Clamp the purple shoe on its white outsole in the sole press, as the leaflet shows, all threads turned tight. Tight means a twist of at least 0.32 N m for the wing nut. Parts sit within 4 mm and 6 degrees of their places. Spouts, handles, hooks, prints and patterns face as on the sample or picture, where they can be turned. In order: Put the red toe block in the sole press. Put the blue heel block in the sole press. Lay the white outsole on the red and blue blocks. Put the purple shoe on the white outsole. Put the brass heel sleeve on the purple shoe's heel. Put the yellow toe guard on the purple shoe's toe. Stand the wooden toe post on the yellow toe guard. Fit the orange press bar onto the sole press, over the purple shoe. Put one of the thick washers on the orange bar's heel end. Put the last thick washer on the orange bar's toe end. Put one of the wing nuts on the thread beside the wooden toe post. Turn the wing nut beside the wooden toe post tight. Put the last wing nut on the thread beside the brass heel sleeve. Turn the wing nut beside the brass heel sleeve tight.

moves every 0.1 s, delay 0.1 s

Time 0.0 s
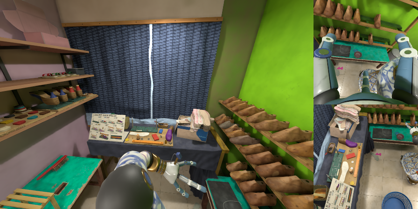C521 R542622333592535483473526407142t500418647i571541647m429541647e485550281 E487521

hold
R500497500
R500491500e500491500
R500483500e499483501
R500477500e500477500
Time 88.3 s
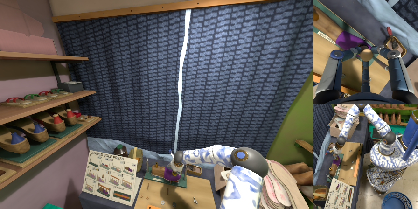C521 R534678394504590544600498495027t500479646i520511646m481510647e577574317 E487521

R499507500495500500500
R500505500
R500504500
hold
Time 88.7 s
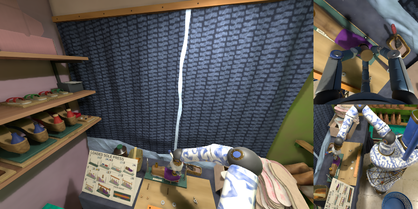C521 R534680394504592538600498495027t500479646i520510647m481510646e576576320 E487521

Ri494495497m504497498
Rt500506498i493495497m505497498
Rt500507497i492494496
Rt500505498i494496497m504497498
R500501500t500502499i498499499m501499499
Rt500499500i501500500m499500500
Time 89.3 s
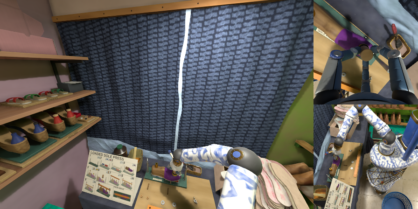C521 R534681394504592538600498495026t500479646i520510646m482510646e576576320 E487521

Rt500499500i501501500m499501500
Rt500498500i502501500m498501500
Rt500497500i502501500m497501500
Rt500496500i503502500m497502500
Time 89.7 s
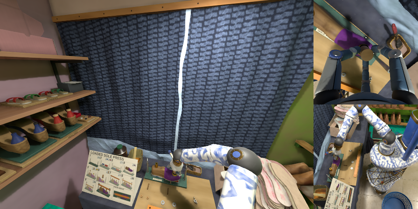C521 R534681394504592538600498495031t500477646i523511647m480511646e576577320 E487521

Ri502501500
Rt500498500i501502500m498502501
Rt500499500
Rt500499500i499501500
Rm499501500
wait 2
R500488500t500494500i505503500m495503500
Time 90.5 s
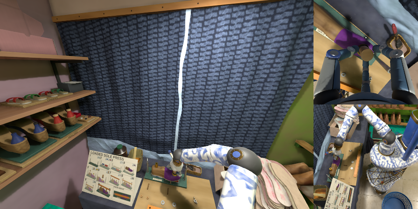C521 R534681394504592538600498495038t500473646i524513647m477514646e576577320 E487521

R500476499499500500500t500491500i507504500m492504500
R499474495498503501500m493504500
R498481489497506503500
R496493478495509504500i502501500
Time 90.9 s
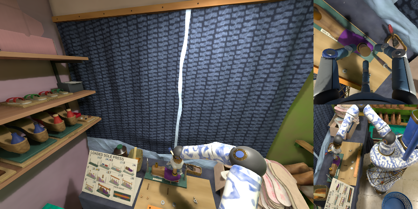C521 R534674393504593537600498493052t500465646i529517647m470517646e575572317 E487521

R493504466494511504500e501493491
R491512457493513504500
R491517452492514505500
R490520450491515505500
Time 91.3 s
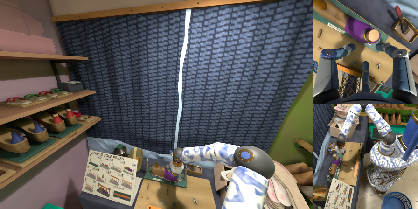C521 R532674379504596529597503478056t500464646i531518647m469518646e575568313 E487521

R491522451490516504500e499499502
R491525452490516503500e499504506
R492528455491516503500e499508510
R493531460491515503500e500514515
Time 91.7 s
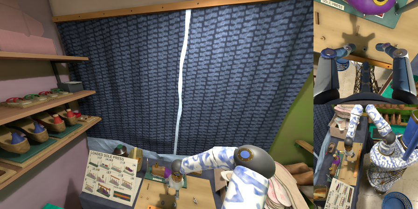C521 R528684358503599517589505455056t500464646i531518647m469518646e574567313 E487521

R495531467491514502500e501518518
R497528476492513501500e501520518
R498522485494510500500e502518514
R499513492497506500500e501511509
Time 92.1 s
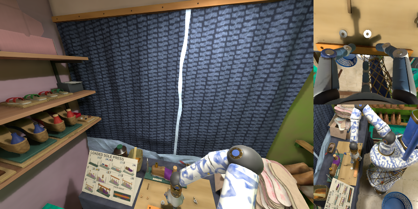C521 R526697344502600505578502437056t500464646i531518647m469518646e574574319 E487521

hold
hold
hold
R500505501t500502500i497499500m502499500
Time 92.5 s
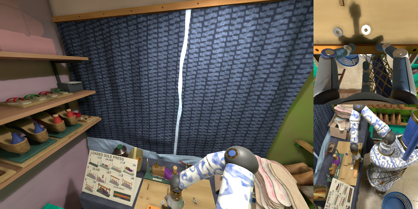C521 R525700342502600502574500433056t500464646i531518647m469518646e575577322 E487521

R500511501499500500500t500503500i494497499m505497499
R500514501t500514496i481490493m518490494
R501514501t500502500i497498499m503499500
R500512500i504502501m497502501
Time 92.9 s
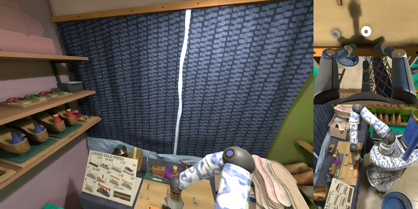C521 R525704342502600501574500433043t500469646i525514645m474515645e574580324 E487521

R500509500
Rm490505505
Rm488506507
Rm486507507
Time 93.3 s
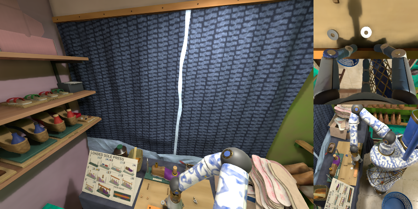C521 R525707342501600500574499433042t500468646i528516646m480512641e574582326 E487521

R500506501501500500500m484508508
R500505500m482509508
R501502501m480510509
R501498501m478510509
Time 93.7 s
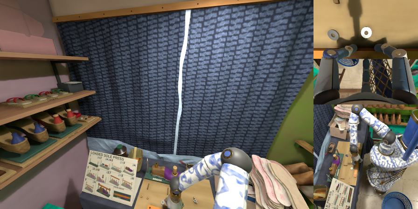C521 R525707343501600500574500433043t500468646i528516646m480513642e574582326 E487521

R500495500m478511508
R499495498m480510505
hold
R500499500m502499499
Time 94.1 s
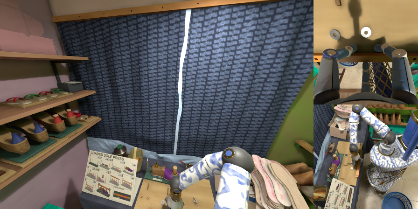C521 R525705342501600501574500433057t500468646i528516646m460522651e574580324 E487521

Rm512494497
Rm514493496
R500499500
hold
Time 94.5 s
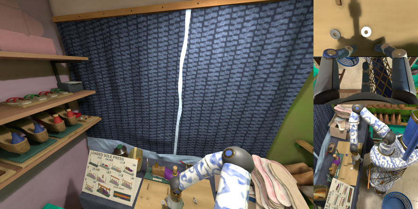C521 R525704342501600501574500433053t500468646i528516646m467519648e574580324 E487521

hold
hold
E500502
E499518
E498547
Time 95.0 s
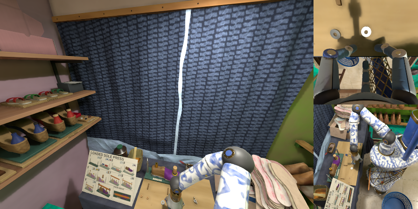C521 R525704342501600501574500433049t500468646i528516646m471516647e574579324 E487521

E496582
E495611
E494625
E494621
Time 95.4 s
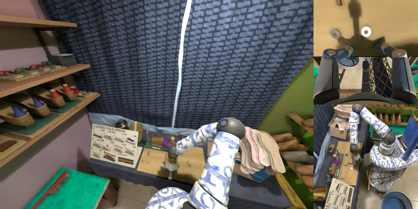C537 R524699345501600501575500434049t500468646i528516646m471516647e573574328 E486537

E495600
E497566
hold
hold
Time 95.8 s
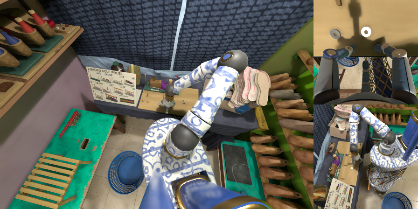C563 R521692354501600501577500436049t500468646i528516646m471516647e570567337 E485563

hold
hold
hold
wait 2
B495500500
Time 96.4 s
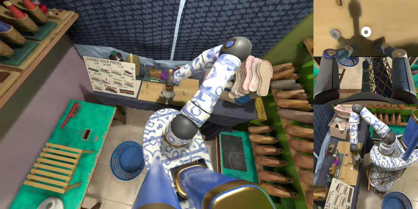C566 R521691355501600501577500436049t500468646i528516646m471516647e570566339 E485566

B484500500
B470500500
B458500500
B448500499
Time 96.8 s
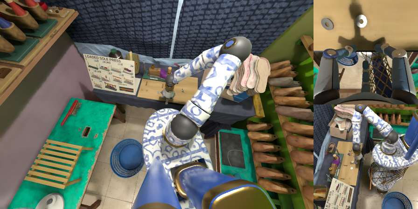C566 R521691354501600501577500436049t500468646i528516646m471516647e569566341 E485566

B442500499
B438500499
B436500500
B438500500
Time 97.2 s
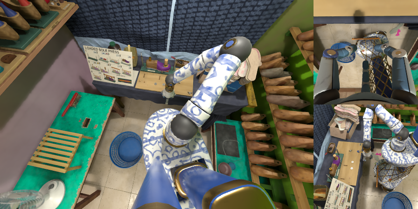C566 R521691355501600501577500436049t500468646i528516646m471516647e569566342 E485566

B444500500
B452500499
B462500499
B475500500
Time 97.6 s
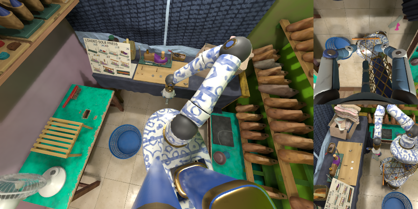C566 R521691355501600501577500436049t500468646i528516646m471516647e569566341 E485566

B488500500
hold
hold
hold
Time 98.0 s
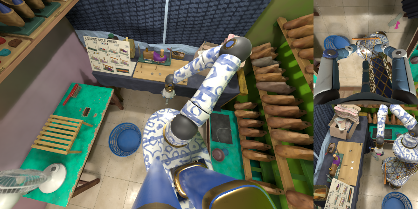C566 R521691355501600501577500436049t500468646i528516646m471516647e570566338 E485566

hold
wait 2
R500500500
R500502500
R500506500e500506500
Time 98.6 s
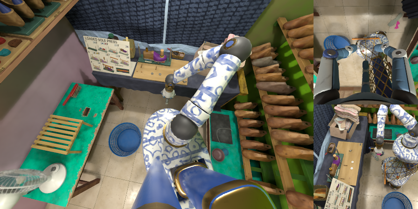C566 R521691355501600501577500436049t500468646i528516646m471516647e570566339 E485566

R500509500e500510499
R500512500e500512499
R500515500e500515500
R500518500e500518500
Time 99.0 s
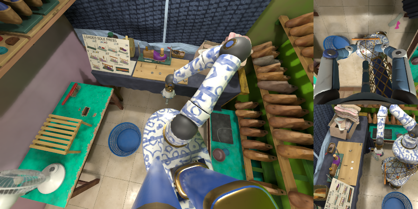C566 R521691355501600501577500436049t500468646i528516646m471516647e570566339 E485566

R500521500e500521500
R500524500e500524501
R500526500e500526503
R500524500e500523502
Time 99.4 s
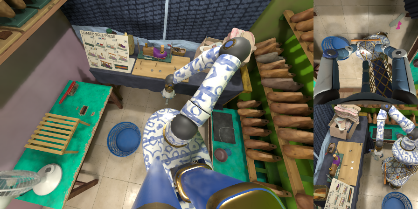C566 R521692355501600501577500436049t500468646i528516646m471516647e570567339 E485566

R500521500e499521501
R500520500e500520500
R500520500e500520500
R500519500e500519499
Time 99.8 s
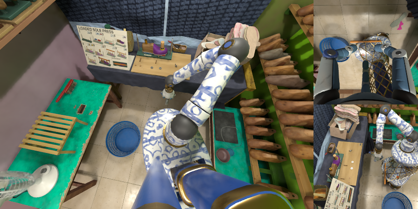C566 R521693355501600501577500436049t500468646i528516646m471516647e570568340 E485566

R500519500e500520499
R500521500e500521500
R500520500e500520500
R500519500e500520499
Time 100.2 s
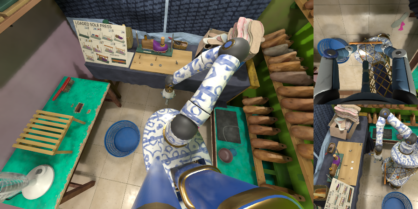C566 R521693355501600501577500436049t500468646i528516646m471516647e570568340 E485566

R501521500e500521499
R500523500e500523500
R500523500e500524501
R500522500e500522501
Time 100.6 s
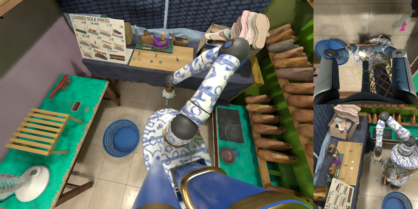C566 R521693355501600501577500436049t500468646i528516646m471516647e570568340 E485566

R500520500e500520500
R500520500e500520500
R500520499e500520500
R500518500e500519499
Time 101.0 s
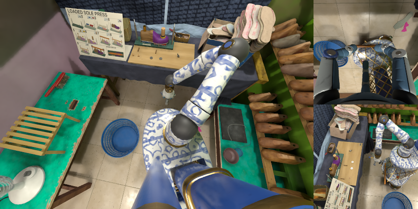C566 R521693355501600501577500436049t500468646i528516646m471516647e570568340 E485566

R500520500e500520500
R500519500e500519499
R500521500e500521500
R500520500e500521500
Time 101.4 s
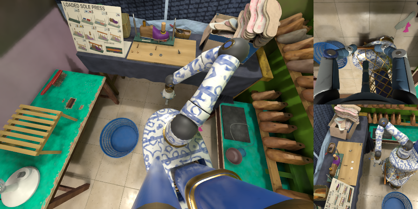C566 R521693355501600501577500436049t500468646i528516646m471516647e570568340 E485566

R500519500e500520500
R500519500e500519499
R500522500e500522500
R500523500e500523501
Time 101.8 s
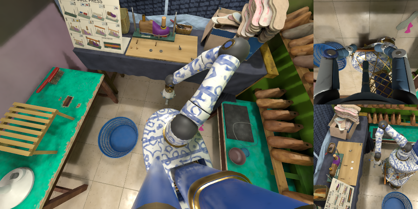C566 R521693355501600501577500436049t500468646i528516646m471516647e570568340 E485566

R500521500e500521500
R500520500e500520499
R500521500e500521499
R500522500e500522500
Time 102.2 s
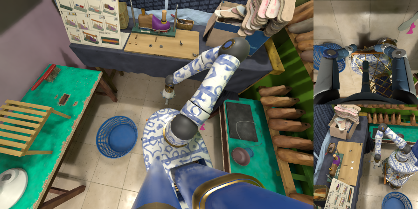C566 R521693355501600501577500436049t500468646i528516646m471516647e570568340 E485566

R500522500e500522500
R500522500e500523500
R500521500e500522500
R500521500e500521500
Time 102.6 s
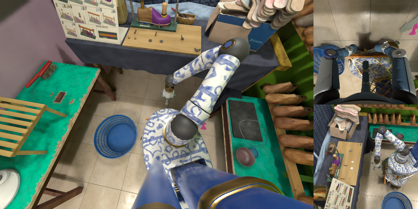C566 R521693355501600501577500436049t500468646i528516646m471516647e570568340 E485566

R500522500e500522500
R500520500e500521499
R500518500e500518498
R500514500e500515497
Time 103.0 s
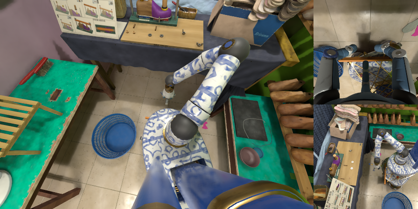C566 R521692355501600501577500436049t500468646i528516646m471516647e570567339 E485566

R500511500e501512498
R500507500e500508499
R500504500
hold
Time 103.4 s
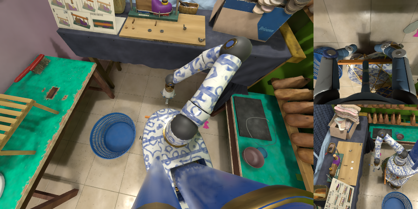C566 R521691355501600501577500436049t500468646i528516646m471516647e570566338 E485566

hold
hold
R495504496499508494500t500496500i503502500m498502500
R490507493498515487500t500493500i506503500m495503500
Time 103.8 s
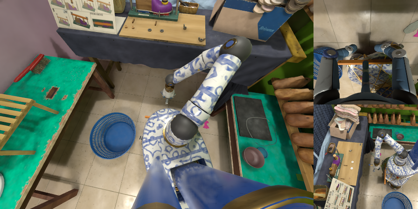C566 R521691355502600501576499435050t500468646i528516646m471516647e570566339 E485566

R486509492497520482500
R485509491497522481500e455519531
R484510491496524479500e453525530
R484511491496526478500e451530527
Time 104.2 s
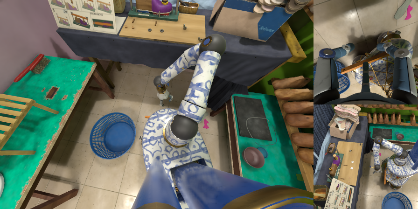C566 R515695351526596494550481416062t500461646i534519646m466519647e554571350 E485566

R483512490496527477500
R483513490496529475500
R483513490495530475500
R483513490495530475500
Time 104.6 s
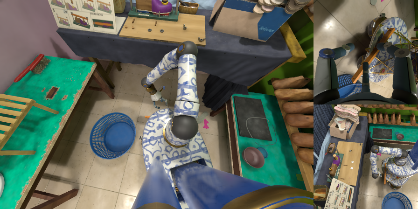C566 R509700346550582472502467406062t500461646i534519646m466519647e533585360 E485566

R484514490495530474500e465546506
R485515491495531473500e472550503
R485515491496532473500
R486515492496532473500
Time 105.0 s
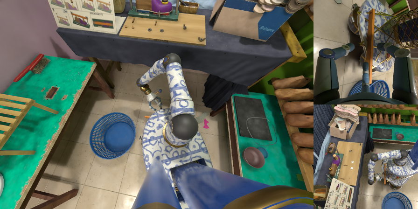C566 R502704341557558442448470420062t500461646i534519646m466519647e518604363 E485566

R488515492496531474500
R489515493495531474500
R490514493495530475500
R491513493496529476500
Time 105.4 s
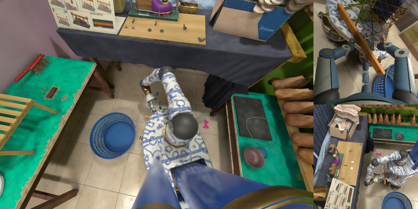C566 R496710337541534415411495455062t500461646i534519646m466519647e513624360 E485566

R493513494497527477500e519534492
R494512494496527478500e528533492
R495511495496526479500e530526492
R496509496497523481500
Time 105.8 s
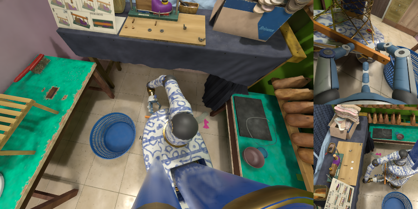C566 R493715333512520403404526493062t500461646i534519646m466519647e519639357 E485566

R497508497497521482500
R498508497497518485500
R499504499498511491500
R500501500
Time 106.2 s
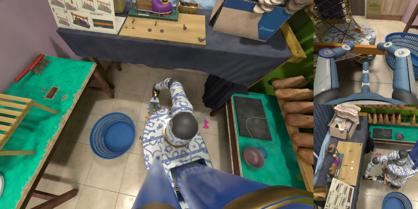C566 R491718332489516402414548518062t500461646i534519646m466519647e529644355 E485566

hold
hold
R500500497
R499500494498500501500
R498501491497500501500
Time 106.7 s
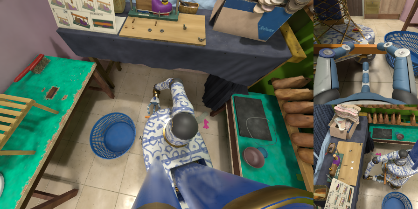C566 R491718331487516402415549519062t500461646i534519646m466519647e531644355 E485566

R498501490497500500500
R499501490496500500500
R499502490496500501500
R498503491497500501500
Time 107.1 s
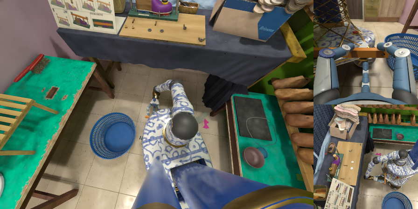C566 R490719328487511401415550516062t500461646i534519646m466519647e531647354 E485566

R498503493498500500500
R499502496
R500500498499500500500
hold
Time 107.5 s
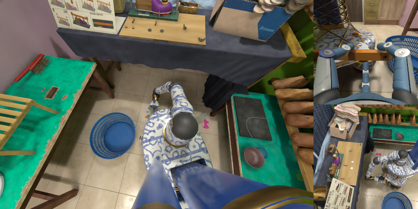C566 R490720324487507401415550515062t500461646i534519646m466519647e530649352 E485566

R500500500
Rt500510500i490495500m509495500
Rt500515501i488494501m512493501
Rt500513500i488494500m512493500
